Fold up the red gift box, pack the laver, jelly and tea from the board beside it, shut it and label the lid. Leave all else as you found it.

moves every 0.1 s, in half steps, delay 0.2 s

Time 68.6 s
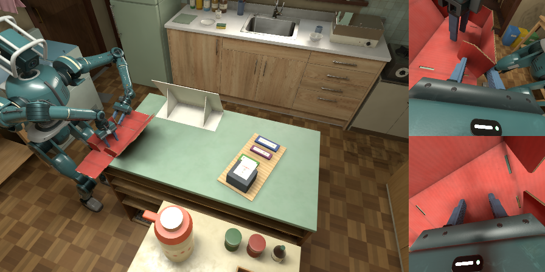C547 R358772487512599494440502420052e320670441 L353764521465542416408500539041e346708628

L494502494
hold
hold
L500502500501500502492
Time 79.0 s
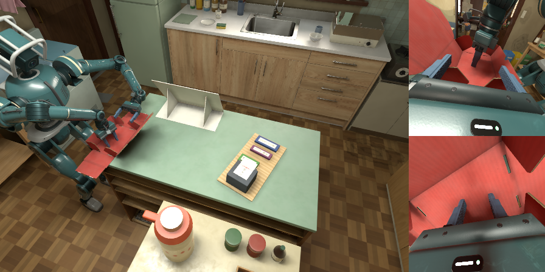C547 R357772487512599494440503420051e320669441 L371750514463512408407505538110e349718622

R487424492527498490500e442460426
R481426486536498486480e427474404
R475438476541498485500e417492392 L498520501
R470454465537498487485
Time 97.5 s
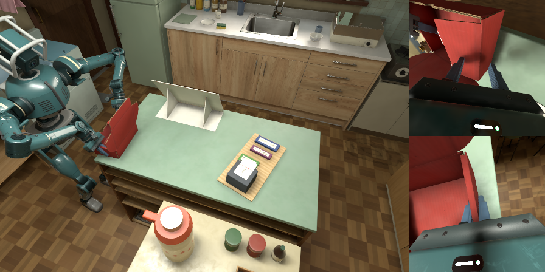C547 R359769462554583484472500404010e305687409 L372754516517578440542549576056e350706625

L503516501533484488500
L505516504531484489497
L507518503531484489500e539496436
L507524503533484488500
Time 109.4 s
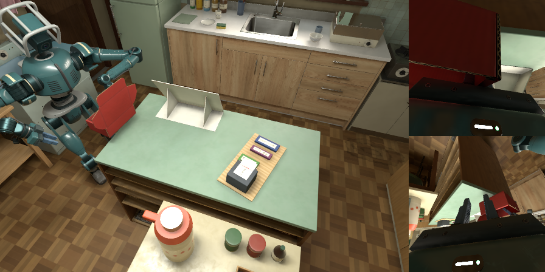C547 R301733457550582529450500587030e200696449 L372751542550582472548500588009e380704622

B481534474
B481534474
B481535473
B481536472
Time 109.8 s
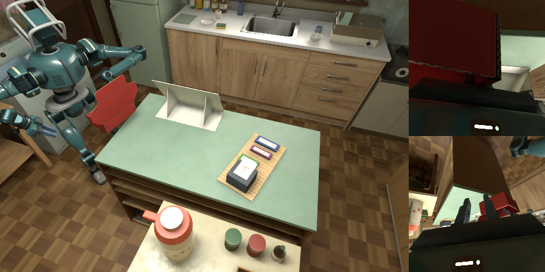C547 R295733469552582525456500590030e193696470 L371751549548582469554500584009e386704629

B480537472
B480537472
B479538471
B479538470
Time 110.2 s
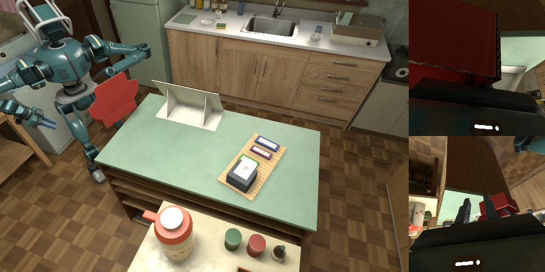C547 R289733484554582521464500593030e187696493 L371751557545582465561500579009e392704636

B479539470
B479540470
B478541469
B478541469
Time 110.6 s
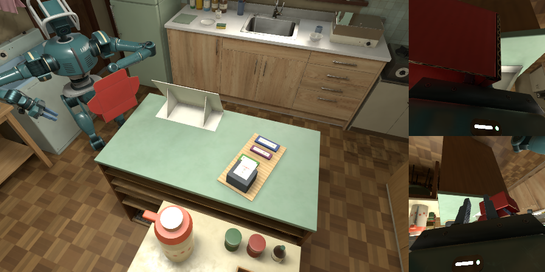C547 R283733503556582515474500596030e183696519 L372751567542582461569500573009e400704642

B478540469
B477541468
B477541468
B478542468
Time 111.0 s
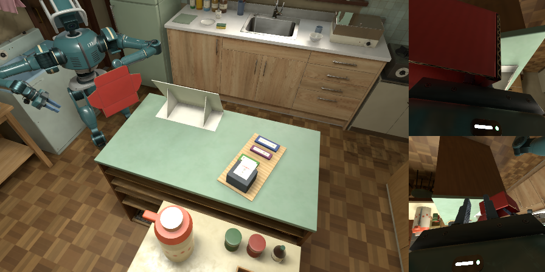C547 R279733521557582510483500599030e182696546 L374751577538582457575500566009e409704649

B478542468
B477542468
B477542468
B477542468
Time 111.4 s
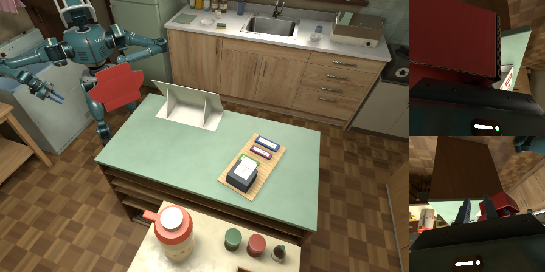C547 R277733540557582504493500600030e182696575 L377751586533582454581500558009e419704655

B477542468
B477542468
B477543467
R500500500 B478542468
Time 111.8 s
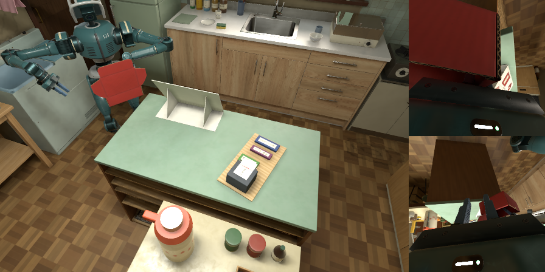C547 R277733557558582500501500600030e186696603 L380751594529582451586500551009e429704659

B478541469
B478541469
B478541469
B478540469
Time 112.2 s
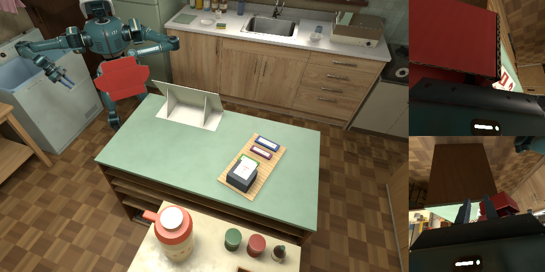C547 R279733578557582493512500599030e192696631 L386751604524582448591500541009e440704663

B478540469
B478540469
B479539470
B479539470
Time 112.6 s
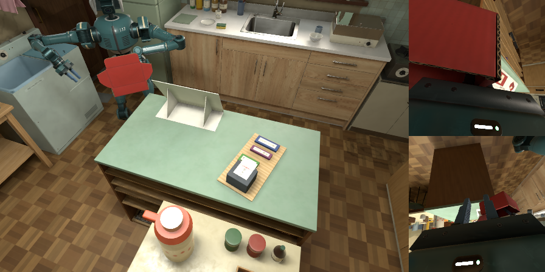C547 R281733594557582489520500598030e201696657 L390751611519582446594500534009e451704666

B479538471
B479538471
B480537472
B480537472
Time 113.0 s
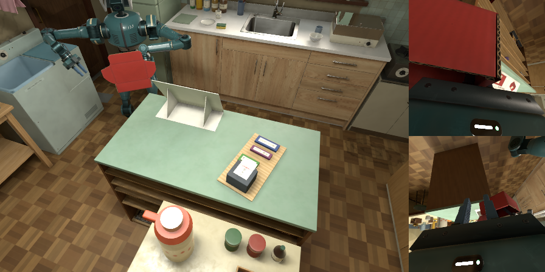C547 R287733614555582483530500595030e212696681 L397751619514582445597500524009e461704667

B481535473
B481534474
B481534474
B482533474
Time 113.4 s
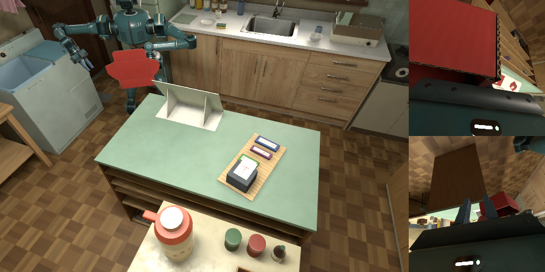C547 R293733629553582478538500593030e224696703 L403751625509582444599500516009e471704668

B483533475
B483532476
B483530477
B483529477
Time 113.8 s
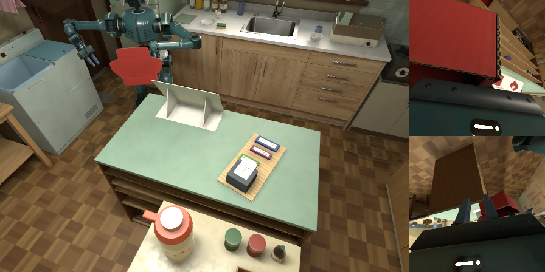C547 R299733642552582474545500589030e236696722 L408751630505582443600500508009e480704668

B484528478
B485527479
B486526480
B487525481
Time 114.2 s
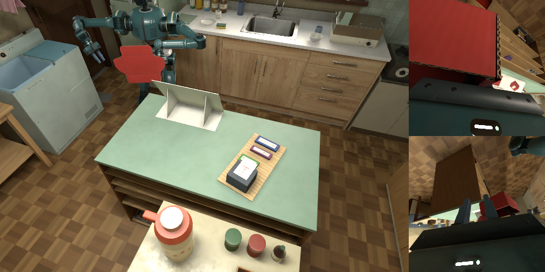C547 R305733654550582471551500586030e248696738 L414751635501582443600500501009e488704667

B487524482
B487523483
B488521484
B489519485
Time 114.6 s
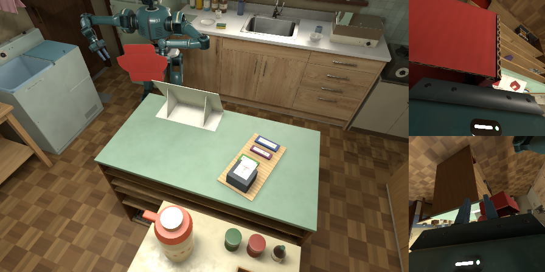C547 R311733662548582468555500583030e260696750 L418751637498582443600500496009e495704666

B489519485
B490518486
B491517487
B492515489
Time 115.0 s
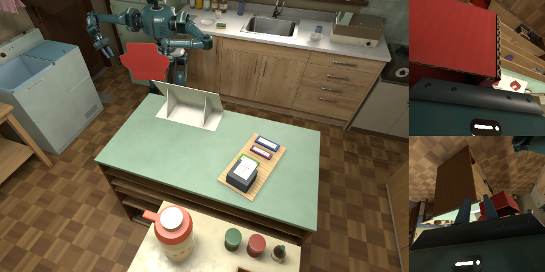C547 R317733671546582466560500580030e269696760 L423751640495582443600500491009e500704665

B492513490
B493512490
B494511491
B495510493
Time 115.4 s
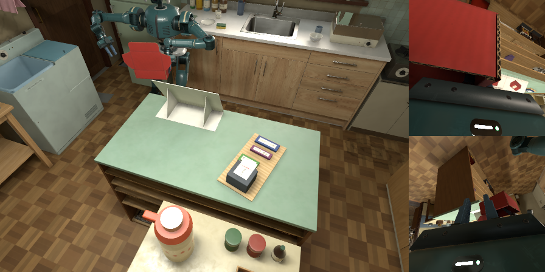C547 R321733676545582464562500578030e277696767 L426751642493582443599500488009e504704664

B495508494
B496507495
B497505496
B498504497
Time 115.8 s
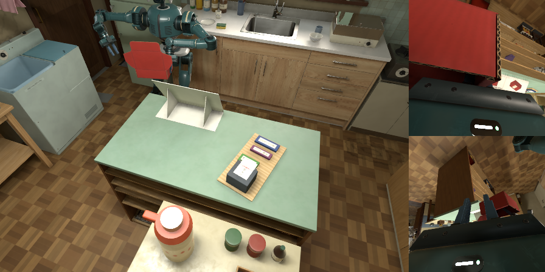C547 R324733679544582463564500577030e282696772 L428751643492582444599500485009e507704663

B498503498
hold
hold
hold
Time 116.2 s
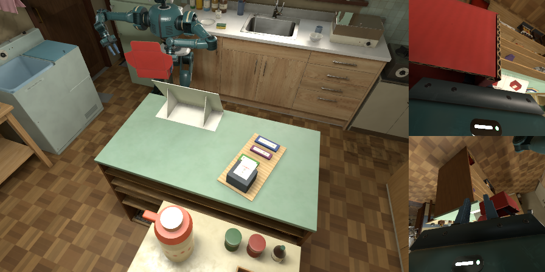C547 R325733680544582463564500576030e284696774 L429751643491582444599500485009e508704663

hold
hold
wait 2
B500502500
B500503500
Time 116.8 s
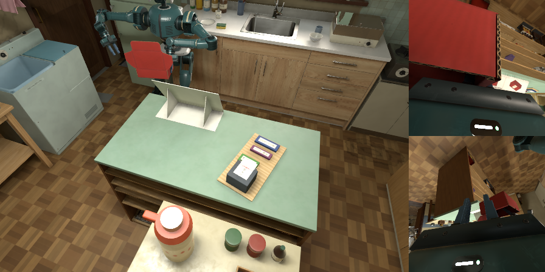C547 R325733680544582463564500576030e284696774 L429751643491582444599500485009e508704663

B500504500
B500505499
B501507499
B501508499
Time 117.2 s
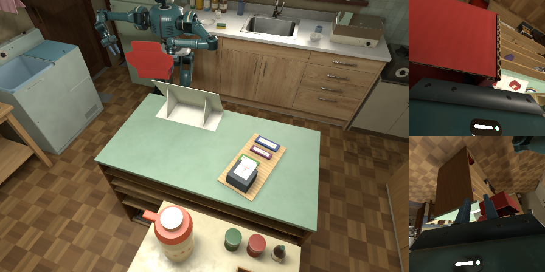C547 R326733680544582463564500576030e285696773 L430751643491582444599500485009e509704662

B500508499
B500509499
B500510499
B501512499
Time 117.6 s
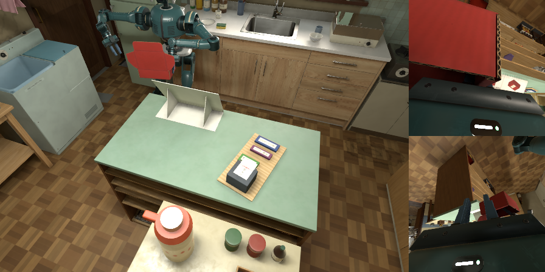C547 R329733679544582463565500576030e288696773 L433751642491582444599500484009e512704661

B501513499
B501514499
B501515499
B501516499
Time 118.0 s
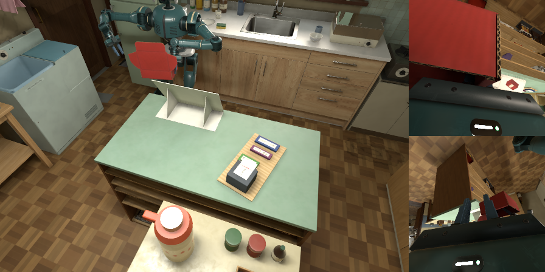C547 R333733678544582463565500576030e293696772 L437751640491582444599500484009e516704659

B501516498
B500517498
B500519498
B501520499
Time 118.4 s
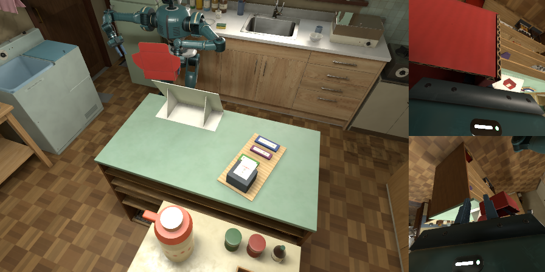C547 R340733676544582463565500576030e300696770 L443751638491582444599500484009e522704656

B502521498
B501522498
B501523498
B501524498
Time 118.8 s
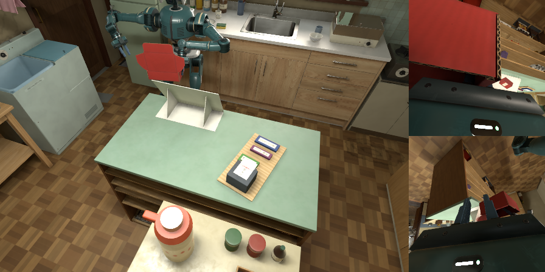C547 R348733673544582462566500575030e308696768 L451751635490582444599500483009e530704653

B501524498
B501525498
B502526497
B502527497
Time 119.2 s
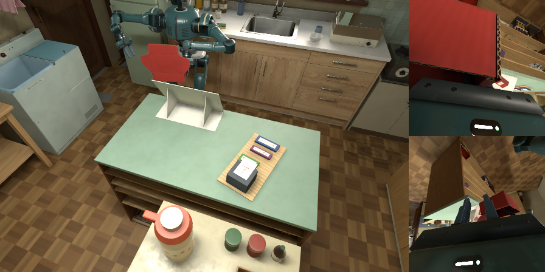C547 R356733671543582462566500575030e318696765 L459751632490582444598500483009e539704649

B501528498
B501529498
B501530497
B502530497
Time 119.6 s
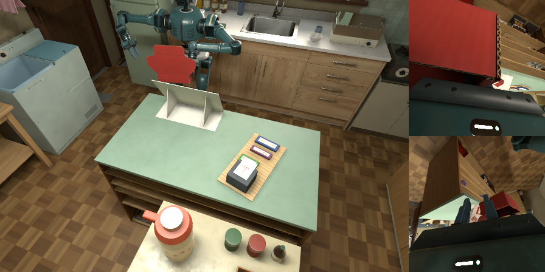C547 R367733668543582462567500575030e329696762 L469751628490582444598500482009e549704645

B502531497
B502532497
B501533497
B501533497
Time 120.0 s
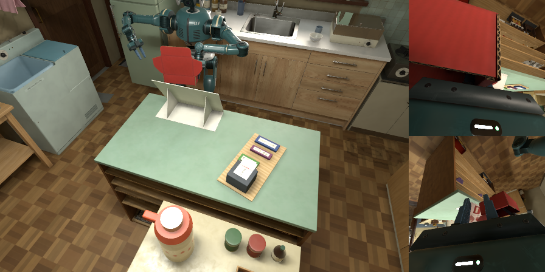C547 R378733664543582461567500574030e341696759 L481751623489582444598500481009e560704639

B502534497
B502535497
B502535497
B502536497
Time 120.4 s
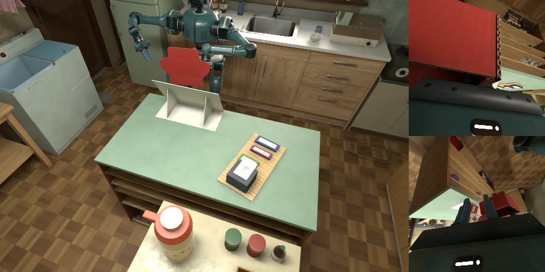C547 R393733659542582461568500573030e355696755 L495751617489582444598500480009e573704634

B502536497
B502536497
B502537496
B502537496
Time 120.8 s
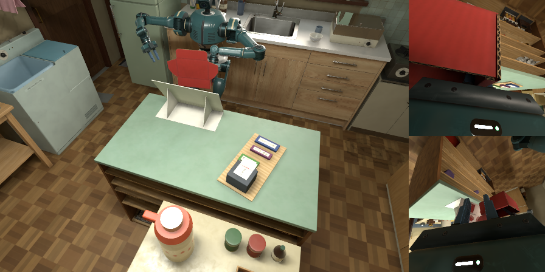C547 R407733654542582461569500573030e370696751 L509751611488582444598500479009e587704627

B502538496
B502538497
B502540497
B502540497
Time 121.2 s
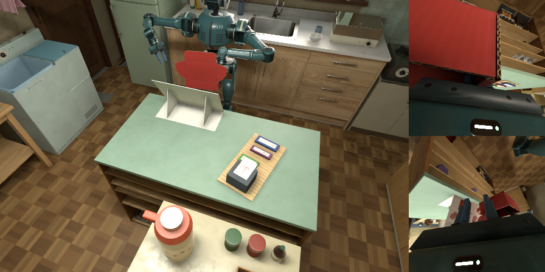C547 R421733649542582460570500572030e385696746 L522751605487582444598500478009e601704620

B502540496
B502540496
B502540496
B502540496
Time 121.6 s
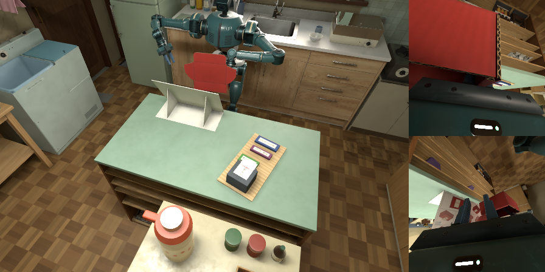C547 R437733644541582460570500571030e401696741 L537751599487582444597500477009e616704613

B502541496
B502541497
B502541497
B502542496
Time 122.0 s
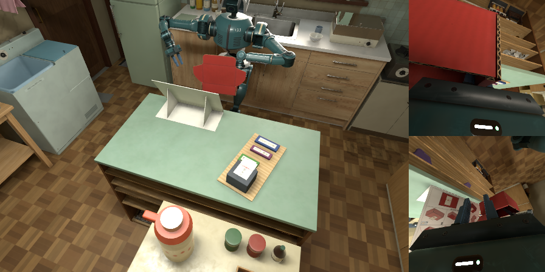C547 R452733638541582459571500570030e418696736 L552751592486582445597500476009e631704605

B502542496
B502542496
B502541496
B502542496
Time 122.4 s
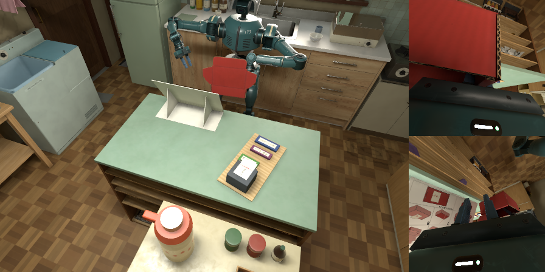C547 R468733632540582459572500570030e435696730 L568751584486582445597500475009e646704597

B502541497
B503542496
B503542496
B502542496
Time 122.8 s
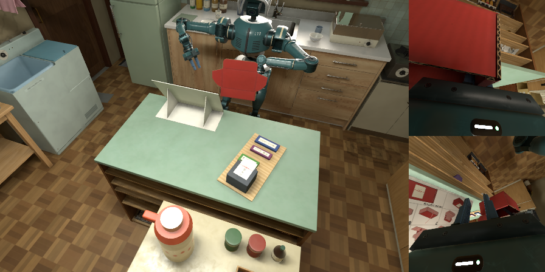C547 R484733626540582458573500569030e452696724 L583751577485582445596500474009e662704588

B502541496
B502541496
B502541497
B502542497
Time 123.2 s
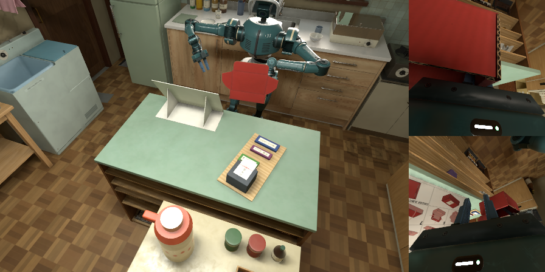C547 R499733619539582458574500568030e469696718 L598751569484582445596500472009e677704580

B502541496
B502541496
B502540496
B502539496
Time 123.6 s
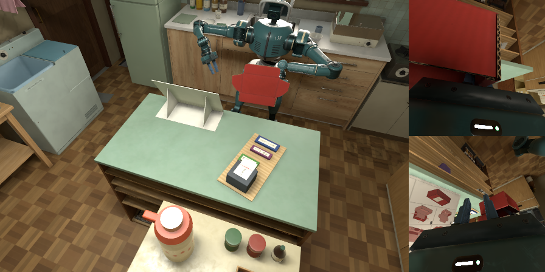C547 R515733612539582457574500567030e485696711 L613751562484582445596500471009e692704571

B502539497
B502539497
B502539496
B502538496
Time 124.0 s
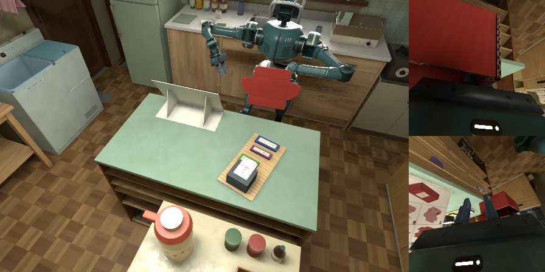C547 R530733606538582457575500566030e501696705 L627751554483582445596500470009e706704563

B502538497
B502537497
B502537497
B502537497
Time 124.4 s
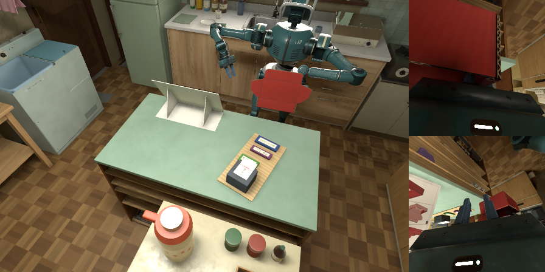C547 R544733599538582457576500565030e517696699 L641751546483582446595500469009e720704554

B502536497
B502535496
B502535496
B501533497
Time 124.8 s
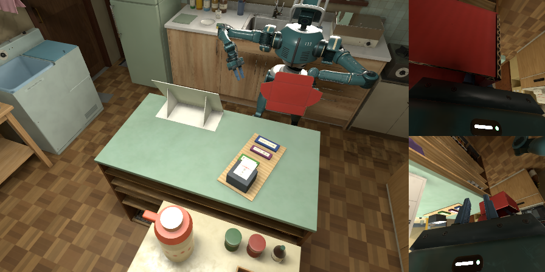C547 R557733593537582456576500565030e531696693 L654751539482582446595500468009e733704546

B501533497
B502533497
B502532497
B502531498
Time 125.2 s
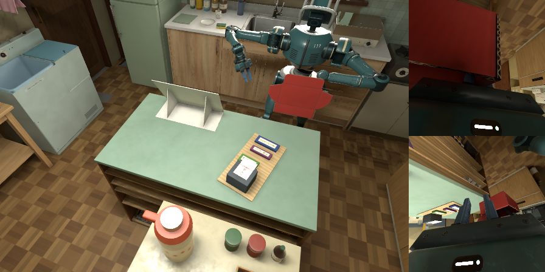C547 R570733587537582456577500564030e544696687 L665751533481582446595500467009e745704538

B501531497
B501530497
B501529497
B502528498
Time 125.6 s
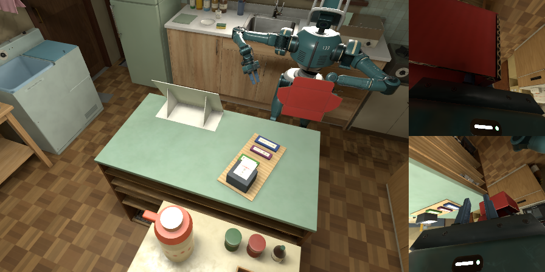C547 R581733582537582455578500563030e557696682 L676751526481582446594500467009e756704531

B502527498
B502527498
B501526497
B501525497
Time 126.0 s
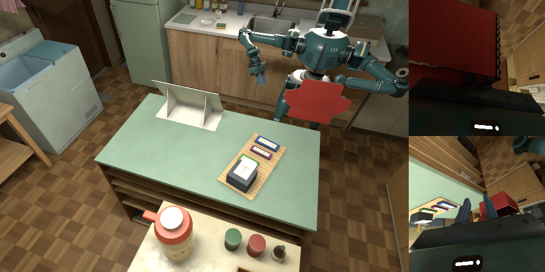C547 R591733576536582455578500563030e568696677 L686751520481582446594500466009e766704525

B501523498
B501522498
B501522498
B501521498
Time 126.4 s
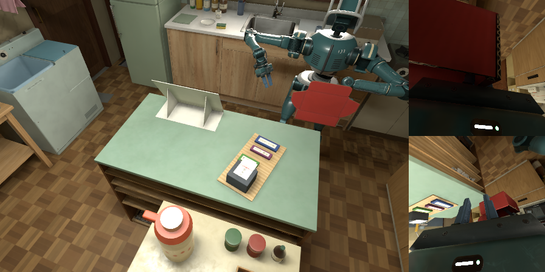C547 R600733572536582455578500562030e578696672 L694751515480582446594500465009e775704519

B501520499
B501519499
B501518498
B501517498
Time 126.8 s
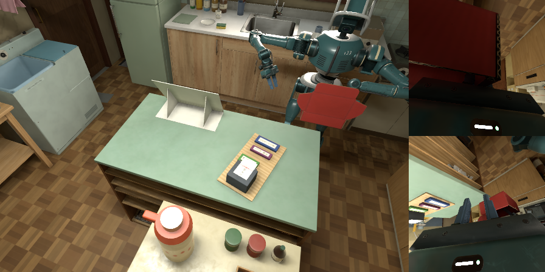C547 R607733568536582455579500562030e586696668 L701751511480582447594500465009e782704514

B501516498
B501515499
B500514499
B500513499
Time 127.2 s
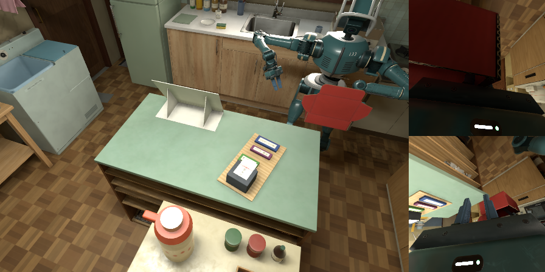C547 R614733565535582455579500561030e593696665 L707751507480582447593500464009e788704510

B501511499
B501510499
B500509499
B500509499
